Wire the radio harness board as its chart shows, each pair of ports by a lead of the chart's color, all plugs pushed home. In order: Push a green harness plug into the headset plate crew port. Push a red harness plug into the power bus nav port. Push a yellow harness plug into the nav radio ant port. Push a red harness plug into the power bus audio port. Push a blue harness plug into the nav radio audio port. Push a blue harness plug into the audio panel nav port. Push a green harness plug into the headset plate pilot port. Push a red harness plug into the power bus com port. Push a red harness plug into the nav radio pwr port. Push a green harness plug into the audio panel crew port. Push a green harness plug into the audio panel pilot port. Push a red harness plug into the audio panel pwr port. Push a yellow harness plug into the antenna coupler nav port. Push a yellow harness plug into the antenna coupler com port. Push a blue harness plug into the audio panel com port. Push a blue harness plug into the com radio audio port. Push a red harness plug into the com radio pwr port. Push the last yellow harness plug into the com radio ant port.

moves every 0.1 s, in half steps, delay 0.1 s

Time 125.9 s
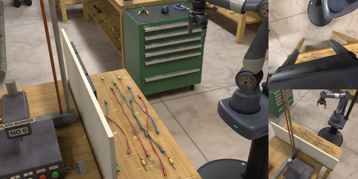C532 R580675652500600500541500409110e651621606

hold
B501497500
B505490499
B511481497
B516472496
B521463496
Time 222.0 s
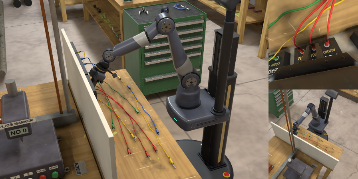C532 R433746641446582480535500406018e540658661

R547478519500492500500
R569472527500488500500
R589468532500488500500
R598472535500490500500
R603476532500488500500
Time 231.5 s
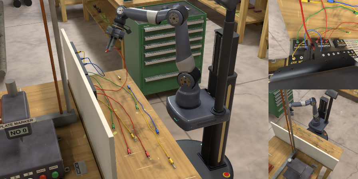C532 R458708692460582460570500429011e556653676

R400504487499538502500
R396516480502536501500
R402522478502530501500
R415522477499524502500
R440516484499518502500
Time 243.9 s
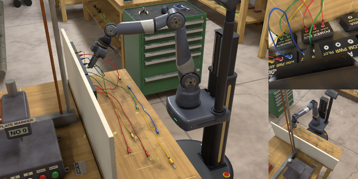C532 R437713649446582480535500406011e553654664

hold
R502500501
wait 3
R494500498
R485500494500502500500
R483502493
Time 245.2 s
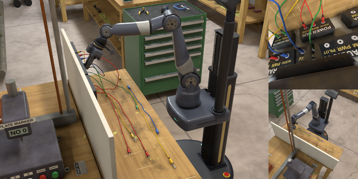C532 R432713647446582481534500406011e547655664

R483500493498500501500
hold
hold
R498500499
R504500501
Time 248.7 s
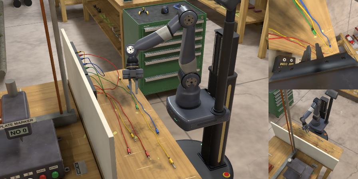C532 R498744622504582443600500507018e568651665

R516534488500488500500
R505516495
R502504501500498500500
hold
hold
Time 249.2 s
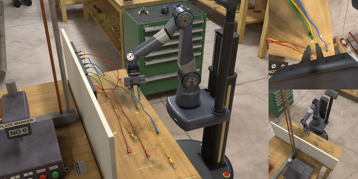C532 R500750619509582443599500515018e563652663

hold
R501506488500498500482
R505512474500496500500
R506520462500494500500
R506524456500492500500
R505530466500494500500
R503532482500496500500
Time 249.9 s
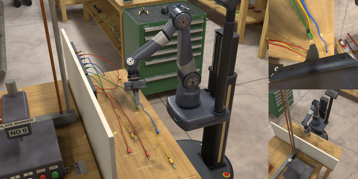C532 R502754611511582444598500520000e558652661

R502526494
R502518499
R504508501
R506502502499500502521
hold
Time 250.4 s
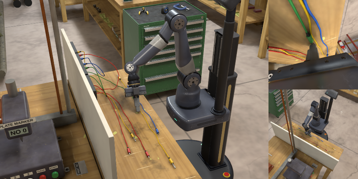C532 R502761609513582444598499521000e553654659

R503498503
hold
hold
R500500500
R499500502
R496500515
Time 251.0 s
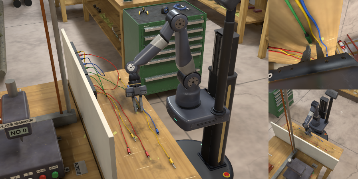C532 R503761609512582444598500521021e554653659

R494500531
R493500542
R492500544500500500497
R493502535
R496504524
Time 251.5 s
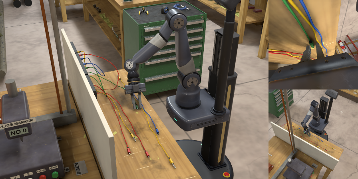C532 R501761617512582444598500521018e554653661

hold
R498502506
hold
R499502504501500498497
hold
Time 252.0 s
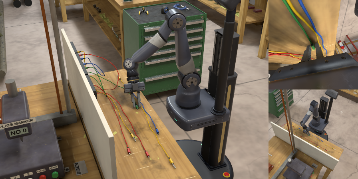C532 R500761620512582444598500522017e553654662

R501502502502500501483
hold
hold
hold
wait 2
R501484502500504500500
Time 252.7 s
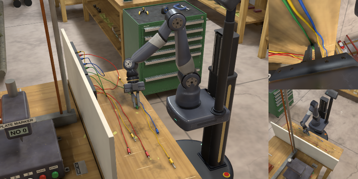C532 R500761620512582444598500521011e553654662

R499462504500510500500
R492440508500518500500
R482430514500526500500
R476436520500534500500
R472446526501536498500
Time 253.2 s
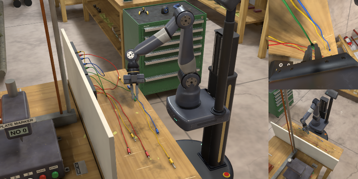C532 R498748622502582443600500505011e564651664

R467448529500538500500
R466446528500538500500
R467448529500538500500
R466448528500538500500
R462446527500538500500
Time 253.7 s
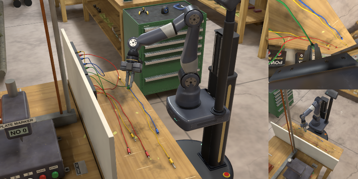C532 R489733630482582445595500469011e576651666

R462448527500536500500
R460446526500538500500
R458448526500538500500
R453446527500538500500
R451450526500538500500
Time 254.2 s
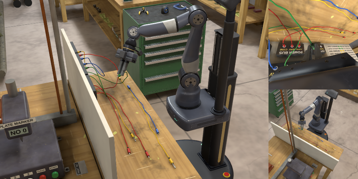C532 R479720637466582454580499440011e581651666

R443458520502538501500
R432468513502538501500
R418484503500538500500
R408498496499536502500
R408510490499530502500
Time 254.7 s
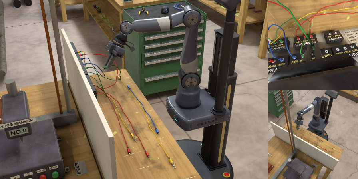C532 R458710641451582471550500414011e573651665

R417516486499524502500
R439516488500518500500
R463512490500510500500
R483506495499504502500
hold
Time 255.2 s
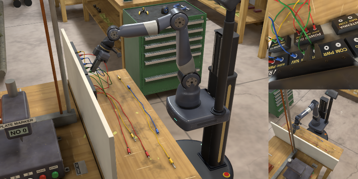C532 R441714638446582480535500406011e556653662

hold
hold
hold
R492498498
R485498496
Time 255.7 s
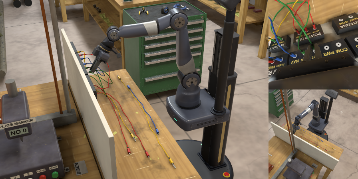C532 R441713637446582480534500406011e556653662

R483498495
R485498496
R483498493
R481498493
R479498492
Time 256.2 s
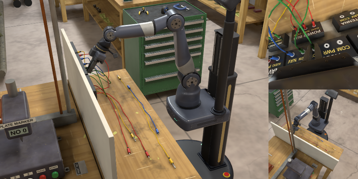C532 R437713636446582480535500406011e551654661

R481498493
hold
R488498497
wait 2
R496500499
R502500501
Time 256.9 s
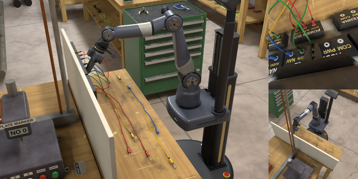C532 R435713635447583481534500406011e548655661

R504498501
R504498501
hold
hold
R504498501500500500514
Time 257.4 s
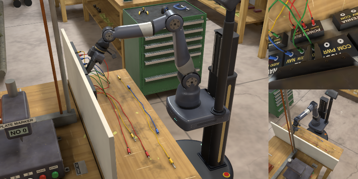C532 R435713635446582480534500406011e550655661

R504498501500500500507
hold
hold
R509496505500498500500
R524488511500494500500
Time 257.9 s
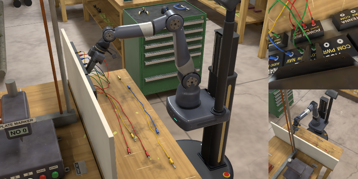C532 R435713635446582480535500406018e550655661

R549482509500488500500
R573484497500482500500
R587496476500476500500
R591514454501472498500
R587526439501470498500
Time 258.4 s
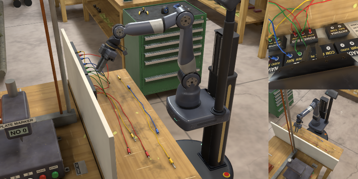C532 R453711633450582472549500413018e563652663

R587530432500470500500
R585528432498470499500
R583528429498468499500
R576530425501468498500
R572530418501466498500
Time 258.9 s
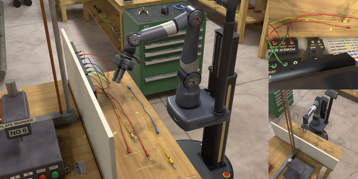C532 R474718616458582460570500428018e576651666

R567528414498464499500
R559526410498464499500
R553528404499464498500
R544526400501464498500
R538524398500464500500
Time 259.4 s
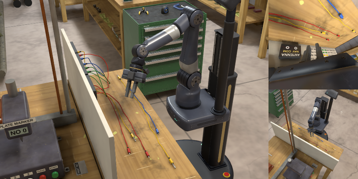C532 R492727589476582448591500458018e574651664

R534524395498462499500
R533524395498462499500
R530524396498462499500
R531524399498462499500
R531524399498464499500
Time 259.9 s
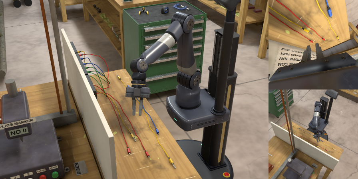C532 R501733563493582443599500489018e561653651

R530526398498466499500
R529536400500466500500
R526544410500470500500
R522548427498476499500
R517544445498482499500
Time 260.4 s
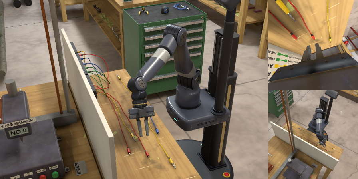C532 R509743536511582445598500520018e550661631

R512532464498490499500
R507518481498494499500
R502506494
R500498500
hold
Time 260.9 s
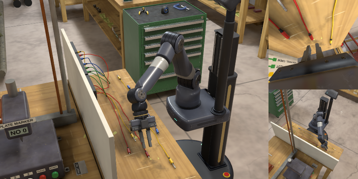C532 R512750527517582445595500530018e546667622

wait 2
R499512504500498500500
R498528506500496500500
R499540504
R499542504500498500500
R499532504
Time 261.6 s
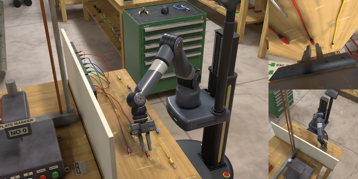C532 R512757527519582446595500532018e545669621

R499520504
R501508502
R501502502
hold
R501502502500500500496
hold
